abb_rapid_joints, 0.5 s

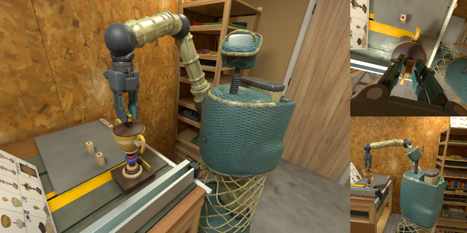R joints 156 2 47 89 -19 -76 117, 624 142 1177, 0 0 -100, -93 -38 0, 30. Torso joints 474. Base. Camera 658 668 1401, -34 -84 -41, -93 36 4
MoveAbsJ [156.1,1.6,47.2,88.8,-18.8,-76.1,116.7], vmax, fine, tool0;
g_MoveTo 29.6;
Set_torso [474.4];
Set_base [0.0,0.0,0.0];

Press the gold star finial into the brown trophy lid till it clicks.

MoveAbsJ [159.5,3.9,49.0,86.0,-17.7,-82.9,116.4], vmax, fine, tool0;
g_MoveTo 67.6;
